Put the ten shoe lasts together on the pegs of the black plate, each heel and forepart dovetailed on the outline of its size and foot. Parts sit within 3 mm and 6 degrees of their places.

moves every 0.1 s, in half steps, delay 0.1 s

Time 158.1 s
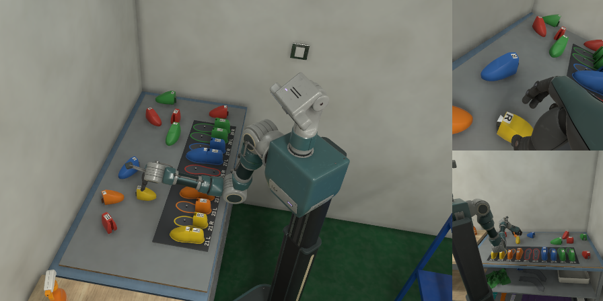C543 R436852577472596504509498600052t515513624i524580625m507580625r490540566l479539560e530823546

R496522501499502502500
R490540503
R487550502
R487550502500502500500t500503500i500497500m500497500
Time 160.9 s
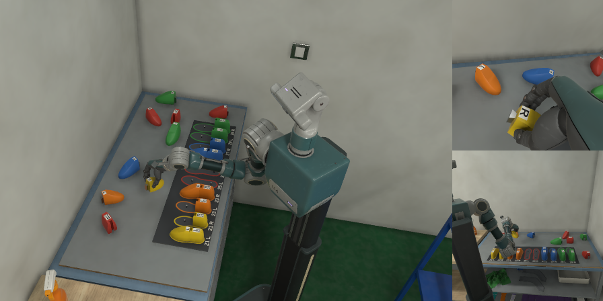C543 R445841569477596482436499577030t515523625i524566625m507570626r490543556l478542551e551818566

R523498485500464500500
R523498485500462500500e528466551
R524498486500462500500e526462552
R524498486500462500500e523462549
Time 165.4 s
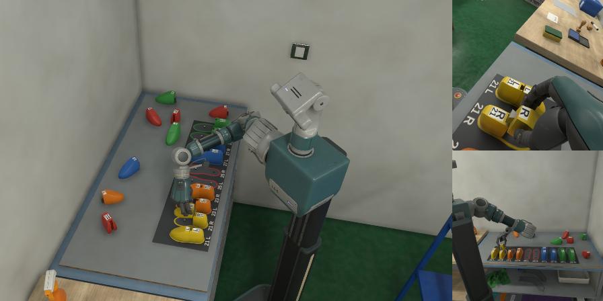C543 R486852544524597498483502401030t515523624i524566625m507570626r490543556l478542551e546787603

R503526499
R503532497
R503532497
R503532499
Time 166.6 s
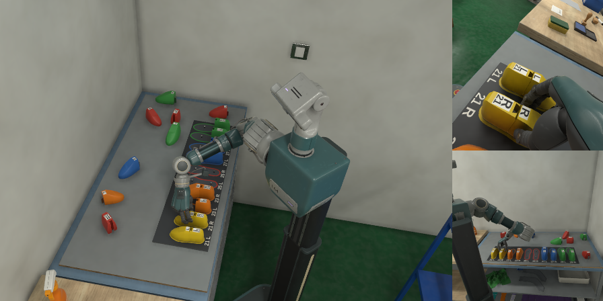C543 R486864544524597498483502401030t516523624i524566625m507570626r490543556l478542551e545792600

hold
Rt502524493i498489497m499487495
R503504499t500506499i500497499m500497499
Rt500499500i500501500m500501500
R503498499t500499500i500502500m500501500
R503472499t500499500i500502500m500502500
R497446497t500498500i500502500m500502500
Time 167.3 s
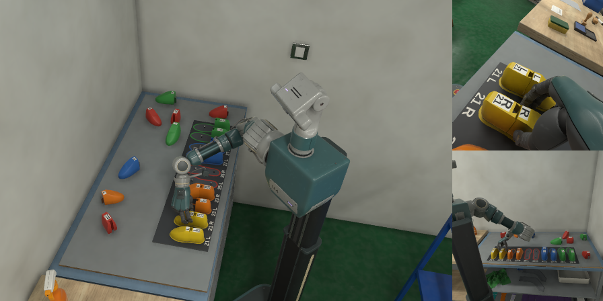C543 R486864544524597498483503401035t515520624i525568625m507572626r490543556l478542551e545791600

R475430493502506505500t500495500i500507500m500506500r500499502l500499501
R448432490502514511500t500498500i499505500m499502500r500496503l501497503
R424454487503520514500t500495500i499509500m499506500r500499505l501498505
R406478483505524517500t500494500i499508500m499506500r500499504
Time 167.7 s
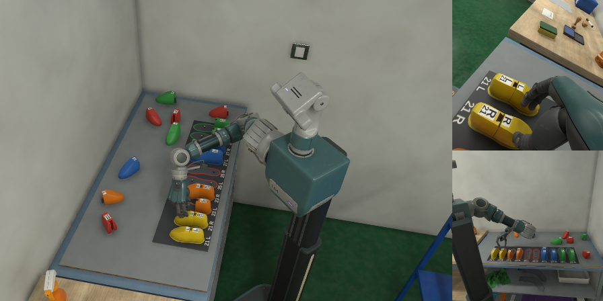C543 R480851544520598498478503402043t515517624i524573625m507576626r490542557l478540552e544788603

R399490480506526519500i500507500r500501505l500500502
R399496480506526519500t500497500r500499505l500500503
R401500479508526520500
R401500479508528518500r500500502l500500503
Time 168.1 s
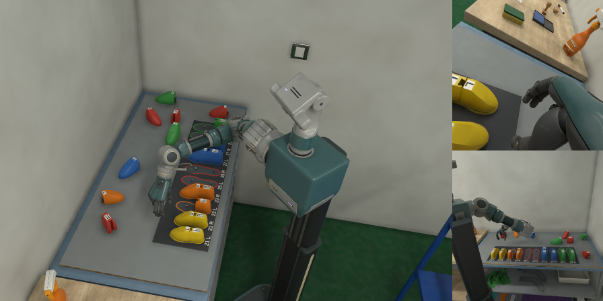C543 R458848540507600500460503408055t515512624i524581625m506582626r490541563l479539556e534791600

R401500481508528518500r500500501
R401500481510526519500
R401500479513526517500
R399500478513526517500
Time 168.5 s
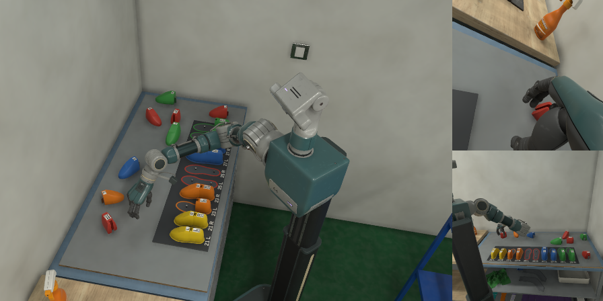C543 R435849537495600507442503419055t515511624i524582625m506582626r490540566l478539559e521795593

R399504478513526517500
R405508480512526515500
R427516484510520512500
R454522487508512507500
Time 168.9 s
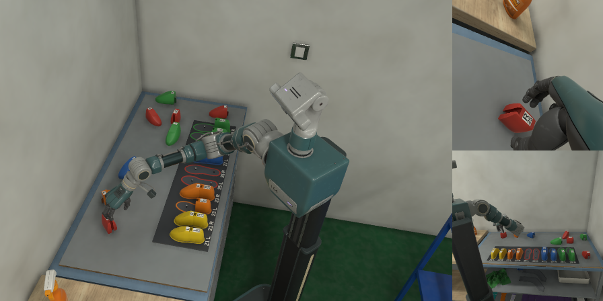C543 R412850533486597518427502432055t515511624i524582625m506582626r490540566l478539559e508800580

R481516493505506504500
R498504499
hold
hold
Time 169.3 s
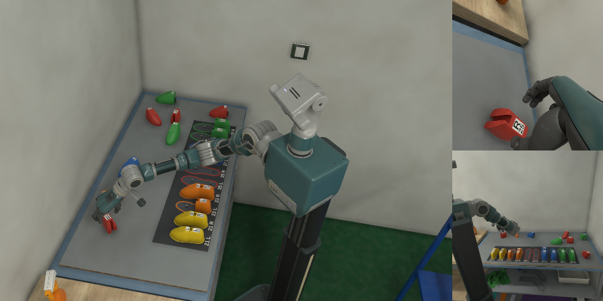C543 R406853532484596523423502437055t515511624i524582625m506582626r490540566l478539559e504802574

hold
hold
R504500499
R506500502
hold
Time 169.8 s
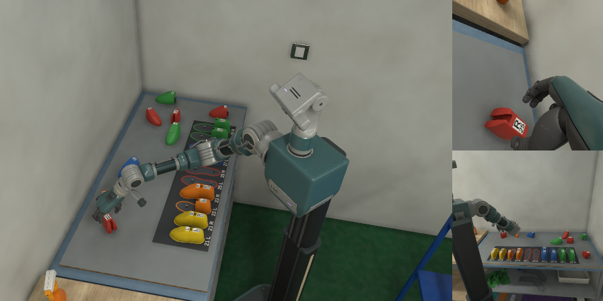C543 R406853532484596523423502436055t515511624i524582625m506582626r490540566l478539559e504802574

hold
hold
R499520504
R495542509499500502500
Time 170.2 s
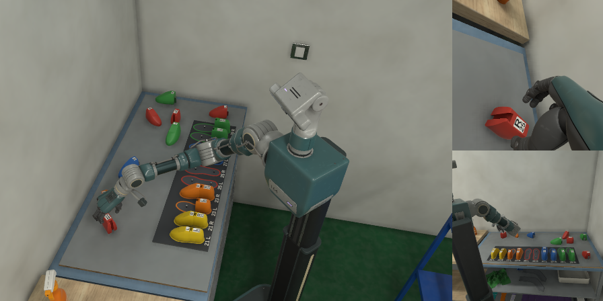C543 R406853533484596523423502436055t515511624i524582625m506582626r490540566l478539559e505802575

R492554510
R491554512t500503500i500497500m500497500
R495542509t500509500i500492500m500491500
R498526506t500512500i500488500m500487500
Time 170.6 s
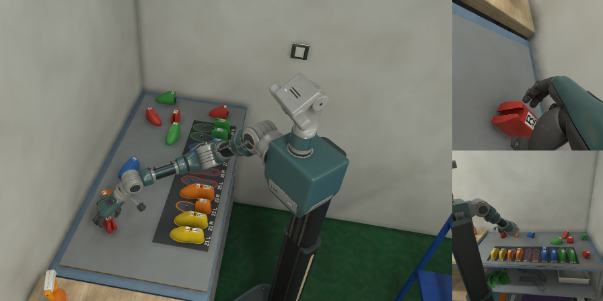C543 R404864535484596523423502436055t515512624i524581625m506582626r490540566l478539559e504804571

R501512503t500511500i500488500m500487500
Rt500510500i500489500
Rt501506498i499497499m500497498
Rt502521495i499493498m500492496r500500498l501500498
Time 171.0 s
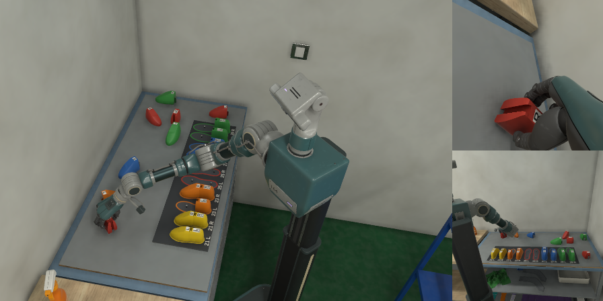C543 R403868536483596523423501436037t515519625i524571626m506570627r490540566l478539559e504804570

R504498499t504534489i498487496m499486494r500500497
R504482499t504536488i498484496m499484494l501501497
R503460499t504536487i498481494m499482493r500500497
R503424499m500482493r500500497l500500498
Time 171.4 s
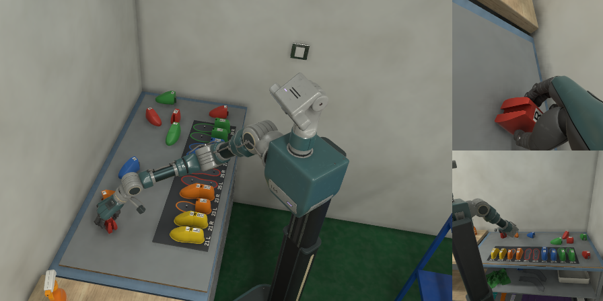C543 R404867536484596523423502436034t515522624i524572626m506570625r490540563l479539557e504804571

R508402503500502500500l500500498
R524408517500514500500r500500497l500500498
R544432531500526500500
R554458539500532500500t505535487r500501497l500501498
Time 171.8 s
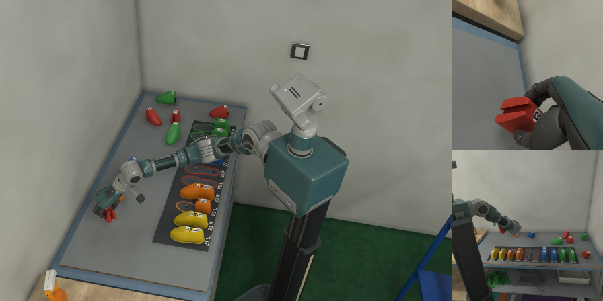C543 R405849537484596523420501440034t515522624i525571625m506570625r491540560l479540554e505800578

R555476541500536500500e551518512
R555490541500538500500
R555496541500538500500r499501498l500501498
R554500543501538498500
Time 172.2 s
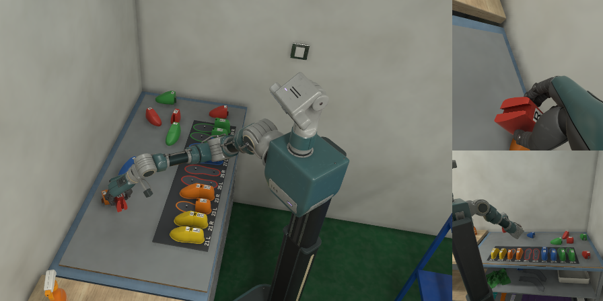C543 R417843546490596526407501463034t515522624i525571625m506569625r491541558l479541552e516803582

R556500544501538498500
R557500542500538500500i497480494r500502499
R555500541500538500500
R554500543500536500500
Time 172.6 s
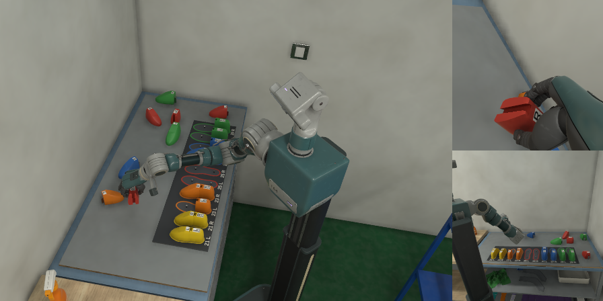C543 R429843556498596528400500490034t515522624i525571625m506569625r490542556l478542551e528807581

R554498543501536498500
R554498543501538498500
R553500543502538501500
R554500543502536501500
